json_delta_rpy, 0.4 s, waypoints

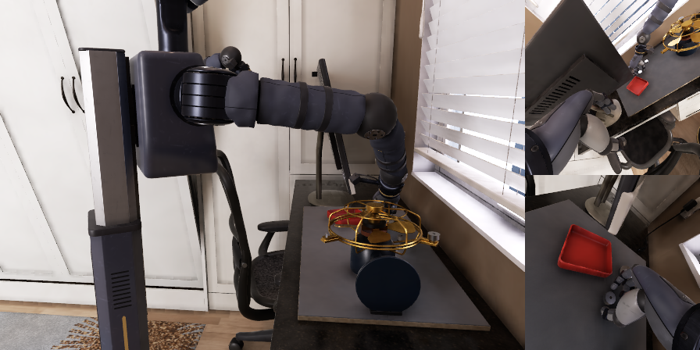R 668 -86 27, 0 0 -100, 57 82 0, 23, tips 16 21 124, 15 76 125, 6 43 73, -10 42 61, -21 39 56. L 421 240 360, -1 1 -100, -87 50 1, 56, tips 15 -11 124, 23 -83 125, 7 -82 125, -10 -40 66, -21 -39 60. Base. Camera -117 -932 454, 41 89 -23, 91 -42 -2

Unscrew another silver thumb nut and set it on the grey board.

{"right": {"position": {"x": -0.1, "y": -0.3, "z": 8.0}, "grip": 0.21, "thumb": {"thumb_x": -0.9, "thumb_y": 0.6, "thumb_z": 0.0}, "index": {"index_x": 0.0, "index_y": -3.1, "index_z": 0.5}, "middle": {"middle_x": 0.0, "middle_y": 0.0, "middle_z": 1.2}, "ring": {"ring_x": 0.0, "ring_y": -0.2, "ring_z": 2.8}, "little": {"little_x": 0.8, "little_y": 0.5, "little_z": 3.7}}, "left": {"position": {"x": 0.1, "y": -0.1, "z": -0.2}, "grip": 0.59, "thumb": {"thumb_x": 0.2, "thumb_y": -0.4, "thumb_z": 0.0}, "index": {"index_x": 0.0, "index_y": -0.2, "index_z": 0.0}, "middle": {"middle_x": 0.0, "middle_y": -0.1, "middle_z": 0.0}, "ring": {"ring_x": 0.0, "ring_y": 0.0, "ring_z": 0.6}, "little": {"little_x": 0.6, "little_y": 0.5, "little_z": 0.1}}, "base": {"forward": -0.1, "left": 0.0, "turn_left": 0.0}}
